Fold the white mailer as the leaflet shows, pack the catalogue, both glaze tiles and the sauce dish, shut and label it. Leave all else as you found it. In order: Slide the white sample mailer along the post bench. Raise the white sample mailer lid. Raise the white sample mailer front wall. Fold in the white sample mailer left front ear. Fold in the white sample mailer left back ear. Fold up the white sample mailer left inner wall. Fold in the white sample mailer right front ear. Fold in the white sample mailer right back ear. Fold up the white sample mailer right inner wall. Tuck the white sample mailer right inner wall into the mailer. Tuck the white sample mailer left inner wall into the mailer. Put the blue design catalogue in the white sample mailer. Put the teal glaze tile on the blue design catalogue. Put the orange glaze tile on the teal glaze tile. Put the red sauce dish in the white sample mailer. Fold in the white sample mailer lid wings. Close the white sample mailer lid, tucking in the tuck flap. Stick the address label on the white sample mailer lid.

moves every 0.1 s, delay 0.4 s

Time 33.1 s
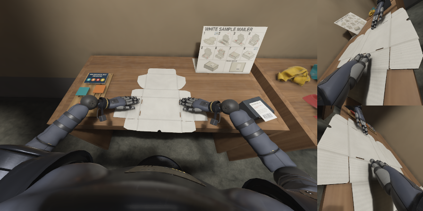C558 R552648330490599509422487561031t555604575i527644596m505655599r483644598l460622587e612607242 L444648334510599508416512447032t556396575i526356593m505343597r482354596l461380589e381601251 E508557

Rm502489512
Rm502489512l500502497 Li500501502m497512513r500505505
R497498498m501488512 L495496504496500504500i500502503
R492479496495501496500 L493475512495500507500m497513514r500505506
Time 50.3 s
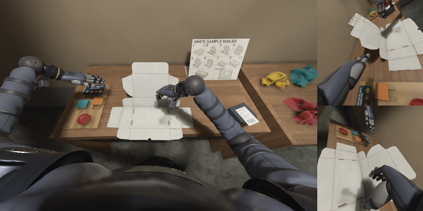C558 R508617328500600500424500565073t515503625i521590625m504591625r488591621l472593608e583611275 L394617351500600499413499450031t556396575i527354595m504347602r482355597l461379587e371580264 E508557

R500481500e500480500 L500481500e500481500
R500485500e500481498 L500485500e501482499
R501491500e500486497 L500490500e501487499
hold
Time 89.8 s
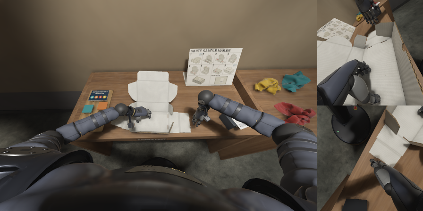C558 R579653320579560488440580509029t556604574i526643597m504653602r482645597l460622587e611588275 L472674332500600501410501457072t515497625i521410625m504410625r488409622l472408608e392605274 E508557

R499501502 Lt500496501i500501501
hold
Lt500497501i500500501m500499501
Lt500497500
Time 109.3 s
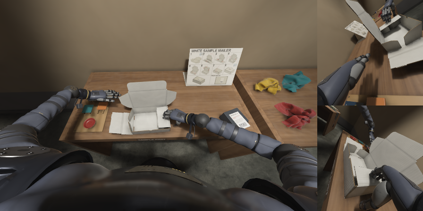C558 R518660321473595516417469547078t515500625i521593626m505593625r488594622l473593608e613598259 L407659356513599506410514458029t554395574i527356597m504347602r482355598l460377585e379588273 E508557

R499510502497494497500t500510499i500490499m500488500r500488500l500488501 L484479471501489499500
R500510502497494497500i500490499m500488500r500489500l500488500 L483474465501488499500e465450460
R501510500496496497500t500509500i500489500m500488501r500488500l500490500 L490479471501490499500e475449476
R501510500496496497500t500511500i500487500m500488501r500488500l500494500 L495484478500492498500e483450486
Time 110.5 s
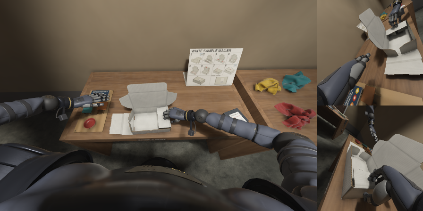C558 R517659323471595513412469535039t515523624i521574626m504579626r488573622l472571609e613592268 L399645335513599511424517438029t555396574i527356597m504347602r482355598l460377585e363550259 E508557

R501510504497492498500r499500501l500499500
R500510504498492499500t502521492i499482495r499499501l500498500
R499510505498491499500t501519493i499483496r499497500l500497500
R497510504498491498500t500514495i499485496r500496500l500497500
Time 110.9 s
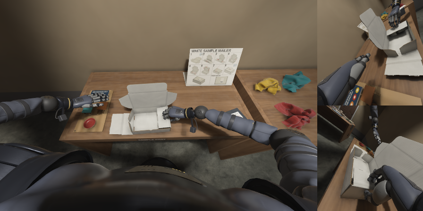C558 R517659324470595509408469525027t515531623i521571625m504576625r488568621l473571609e611592271 L399645335513599511424517437029t555396574i527356597m504347602r482355598l460377585e364549260 E508557

R497509505499492498500t499509497i500489498m500497500r500499500
R497509504499492498500t498504499i500493498m500500501
R497508504499492499500t497499500i500496499m500502501
R497508504499492499500
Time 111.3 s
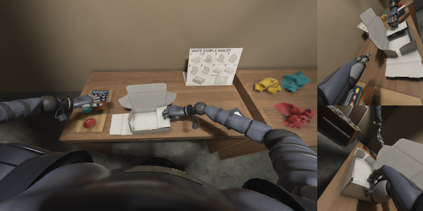C558 R516659326468595505406468514021t518534622i521568625m504572624r488567621l472569609e608595272 L399644335513599511424517437029t555396574i527356597m504347602r482355598l460377585e363549260 E508557

R498507503499494499500t497500500
R499507502t498502500
hold
hold
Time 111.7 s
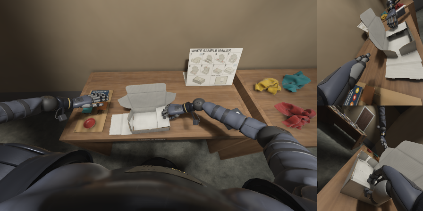C558 R515659327468595501405468503021t518532623i521567625m504570624r488566621l472567609e604596275 L399644335513599511424517437029t555396574i527356597m504347602r482355598l460377585e363549259 E508557

hold
hold
Lt506504502i499503503m500501501
Lt521524515i498512512m500508508r501503503
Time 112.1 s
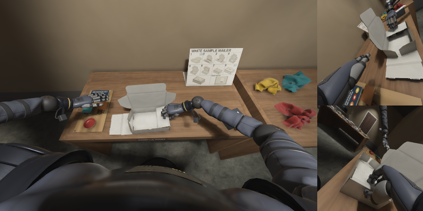C558 R514660327468595498405468498023t517530624i521566624m504572625r488566621l472567609e602596277 L399644335513599511424517437029t555396574i527356597m504347602r482355598l460377585e363549259 E508557

Lt519554533i496523520m500524517r502511511l503504505
Lt492580545i495531522m500530518r504524518l506509510
Lt447589535m500530513r504533519l510515515
Lt447564517i498515507m500520507r503525512l508511510
Lt464535501i500505502m500515503r502514505
Lt488514497l502503502
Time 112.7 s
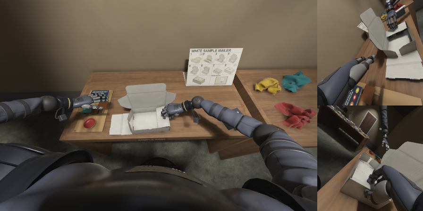C558 R514660327468595498405468498023t517530624i521566624m504572625r488566621l472567609e602596277 L399644335513599511424517437041t574419590i525368609m504357612r483359602l461378586e363549259 E508557

Lt491506498l501503502
Ll501503502
Ll501503502
hold
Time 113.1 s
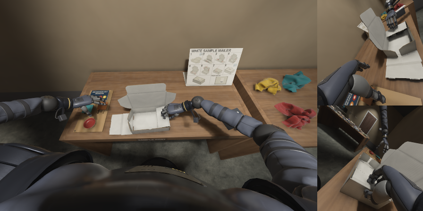C558 R515660327468595498405468498023t517530624i521566624m504572625r488566621l472567609e602596277 L399644335513599511424517437096t524507625i521396625m504390625r487392621l470392600e363549259 E508557

hold
Rt499502499
R499508503501499496500e498502500 L508500498499501501500t500494502i500507501m500507500r500508500l500503502e500500498
R496513506501496491500e489493516 L528496490497502503500t500488502i500512501m500512500r500513500l500507504e499494498
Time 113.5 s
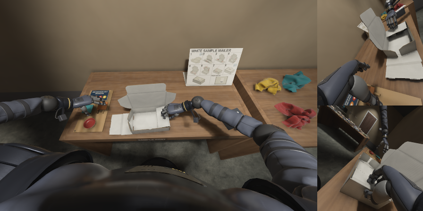C558 R514660327468595498405468498023t517530624i521566624m504572625r488566621l472567609e602596277 L399644335513599511424517437096t515512623i521396625m504394625r488393621l472397603e363549259 E508557

R494518509501495486500t499503499 L545493485496503504500t500489501m500512500r500513500
R496521507501497485500 L545494484497503504500t500490500i500506499m500505500r500506500l501507503
R498525504501499484500t498506499 L540496486497502504500t500498499i500500499m500505500r500503500
R500529502501499485500r500500501 L538495488497502503500t500501500i500498500m500501500l500503501
R499520501501499490500t500505500r500499500 L537495489497503503500t500494501i500502500m500503500
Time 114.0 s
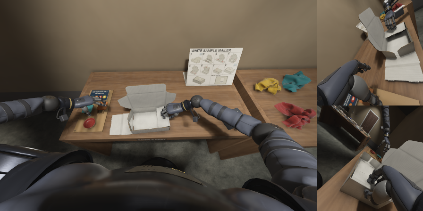C558 R514660328472596498404472495025t517529623i521566624m504572625r488566621l472567609e600595280 L404644333511599509423515438090t515507625i521403627m504400625r488401621l472400605e363548259 E508557

R500518499501500493500t501507499i500496500m500499500 L537494487497503503500t500498500i500502500
R500513498501500495500t501507499 L541496488497502503500t500494500
Rt501509498i500494499m500498500l500499500 L547499492498501503500t500487500i500505501m500504500
Rt502510498 L551506500499501503500t500502500i500499500m499500500l501501501
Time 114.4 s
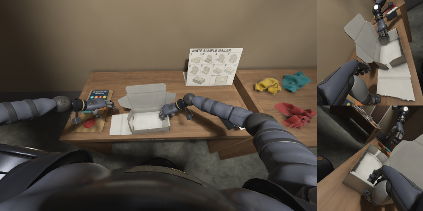C558 R513667330492600498401492491025t516528623i521566625m504572625r488567621l472567609e594592286 L422641326506600505420507441076t515499624i521408626m504408625r488408621l473407608e363547259 E508557

Rt502507499i500495499 L551511509m500499500
Rt502505499i500496499m500501500r500500501 L551515514i500497499l501500500
Rt501503499i500497499r500501500 L551517514l500499500
Rt501502500i500498500 L542525511
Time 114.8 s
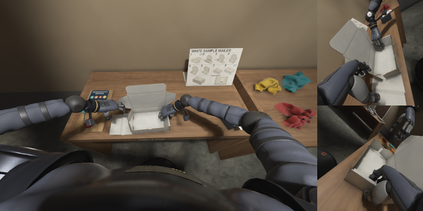C558 R513671331499600500400499491024t516529624i521566625m504571625r487567621l472567609e591592289 L440640321502600500417501444066t515492625i521411626m504410625r488408621l472407608e364562259 E508557

Rt500501500m500502500r500499500 L527536508499500501500
Rt501504499i499497500m500501500r500500501 L513547504
Rt501504499 L505553501500500501500
Rt501503499r500499500 L500549499
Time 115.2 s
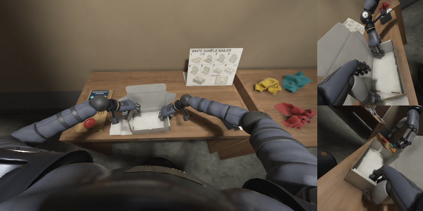C558 R513671330499600500400499491025t516528624i521566625m504571625r487567622l472566609e592592288 L461645325500600500417500444072t515497625i521409626m504409625r488408621l473408608e378592264 E508557

Rr500498499 L499539499
Rt501504499i500496499 L500529500
Rt502506499i500495499m500499500 L500522500
Rt502507499r500499500 L498519498
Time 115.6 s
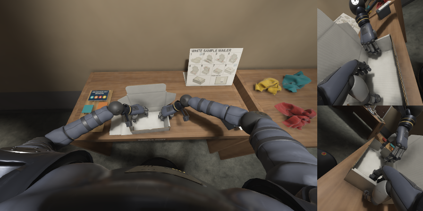C558 R513672330499600500400499491027t516528624i521567625m504572625r487568622l472566609e591592288 L469664327498600498417498444073t515497625i521409625m504409625r488408621l473407608e389604265 E508557

Rt502508499i500494499 L497519498m500496501
Rt503506499i500495499 Lt500499500i500496500m500495501
Rt502504499 Lt500498500i500495500m499494501
Rt501502499i500496499m500501500 L496519497i499494500m499493501
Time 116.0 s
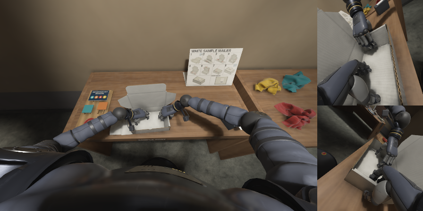C558 R513672331499600500400499491026t516528624i521567625m504572625r487567622l472566609e591592289 L470675328500600501417501444071t515498625i521412625m504412625r488408621l473407608e392608265 E508557

Rt502511497i500492498m500498500r500498499 Lt499497500i499493500m499492501
R502505500t504524492i500486496m500495499r500496499 Lt500497500
Rt505532487i500481494m500492498 Lt500497500i500492500m500492501
R503504500t505532487i500480494r500496499 L497519498497499503500t500497500m500492501
R502504500t505532486i499479493m500494498r501495499l500499500 Lt500496501i500492500m500492501
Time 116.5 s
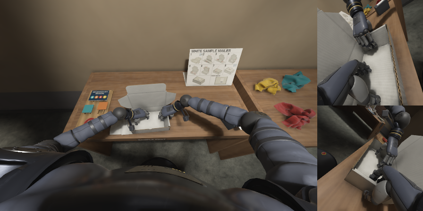C558 R513672331499600500400499491026t516528624i520567625m504571625r487567622l472566609e591592289 L470675329500600501417501444071t515499624i521413625m504413625r488408621l473407608e392608265 E508557

R502504500 L497519498i500491500
Lm500492501
R502504501r500495499 Li500491499
R502504501 Li500490499
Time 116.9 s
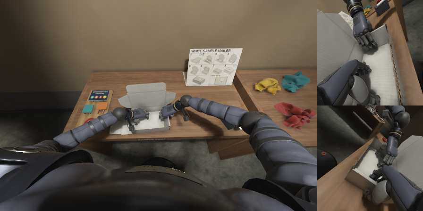C558 R514672331499600500400499491020t516531623i521566625m504568624r487567622l472566609e591592289 L470675329501600501417501444072t515498624i521412625m504411625r488408621l473407608e391608265 E508557

hold
R502503501t505527488r500496499 Li500489498
Rt505529487i500480493m500496499l500497500
Li500491499m499496502
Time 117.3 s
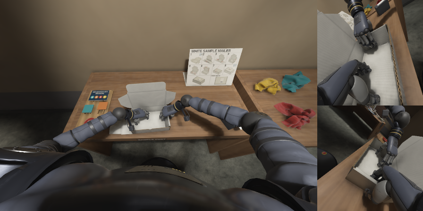C558 R514672331499600500400499491016t516534623i520564625m504565624r487565621l472565609e592592289 L470674329501600501417501444073t515497624i521412626m504408625r488408621l473407608e391608265 E508557

Ri500480493m500495499r501496499l500497500 Lt501495501i500505501
Lt501495500i500505501m499497502
Rt505525488i500481493m500496499r501497499l500498500 Lt501491501i500507501m500500502
Lt501486501i500508501m500502501
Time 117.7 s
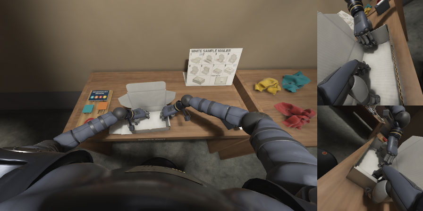C558 R515672331499600500400499491011t516537622i520562624m504564623r487563621l472564609e592592288 L470675329500600500417500444078t515499624i521403624m504409624r488408621l473407608e392608265 E508557

R498505500 Lt501484501i500509501
R498511500 Lt501485501
R498512500 Li500508501
R499512500t502527486i499484493r500499500l500499500
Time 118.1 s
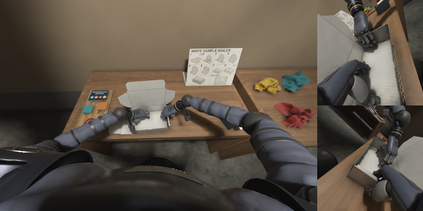C558 R515672331500600500400500491004t517540622i520558624m504560623r488560620l472561609e592592288 L470675329500600501417500444078t515500624i521404625m504410624r488408621l473407608e392608265 E508557

hold
hold
Rt502527487r500498500l501498499
R498511499t501519492i498489496r500499500l500499500
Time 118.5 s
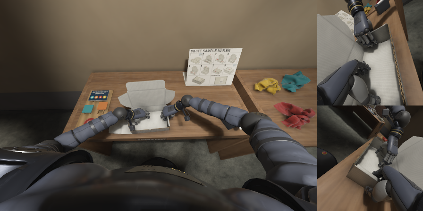C557 R515673332499600500400499491004t517540622i521557625m504559623r488560620l472560609e591593289 L470675329500600501418500443078t514500624i521404625m504410624r488408621l473407608e392608266 E508557

R498510499t500506498i499497499m500499500 Lt501487501i500506501
R498508499t500499500i500501500m500501500r500501500l500501500
R499506500t500498500i501502500m500503500r500503500l500503500
R499502501t501498500i501503500m500504500r500504500l500505500
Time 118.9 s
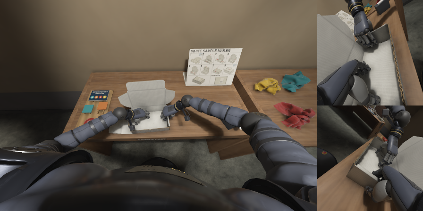C557 R515673332499600500400499491004t517540622i522557624m504559623r488560621l472560609e591593289 L470675329500600501418500443076t514500624i521406625m504410624r488408621l473407608e392608266 E508557

R499499501t501496500i501506500m500505500r500505500l500506500
R499496502t500484501i500515501m500514502r500513501l500516500 Lt501486501
R500487502500499500500t499481501i499514501m500513502e505490505
R501479503t499486501r500509500l500510499 Lt501485500i500507501m500503501
